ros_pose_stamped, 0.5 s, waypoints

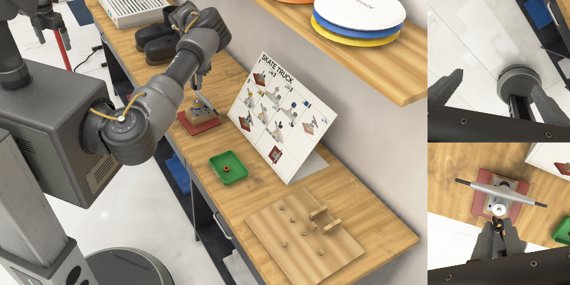R 630 -143 179, -1 0 -100, -10 -100 0, 18. L 510 376 305, 0 0 -100, 0 -100 0, 110. Base. Camera -386 -660 1024, 64 28 -71, 40 -92 -1
right_pose: {position: {x: 0.6297, y: -0.1431, z: 0.1792}, orientation: {x: 0.999, y: -0.049, z: -0.003, w: 0.000}}
right_gripper: {position: 0.0178}
left_pose: {position: {x: 0.5097, y: 0.3757, z: 0.3049}, orientation: {x: -1.000, y: 0.000, z: 0.000, w: 0.000}}
left_gripper: {position: 0.1100}
base: {forward: 0.0000, left: 0.0000, turn_left: 0.000}

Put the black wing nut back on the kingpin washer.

right_pose: {position: {x: 0.6298, y: -0.1440, z: 0.1505}, orientation: {x: 0.999, y: -0.049, z: -0.003, w: 0.000}}
right_gripper: {position: 0.0092}
left_pose: {position: {x: 0.5093, y: 0.3763, z: 0.3049}, orientation: {x: -1.000, y: 0.000, z: 0.000, w: 0.000}}
